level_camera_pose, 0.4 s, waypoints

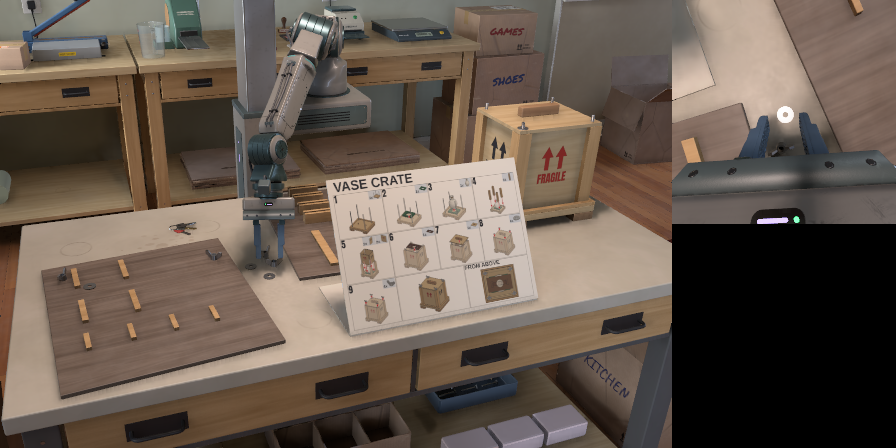R -137 721 1343, 2 92 -39, -100 -1 -9, 36. Base. Camera 776, 1 44 90, 100 -1 0
R466680586502592461400499491036 B500500500

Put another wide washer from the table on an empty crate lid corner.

R466691583502592461400499491036
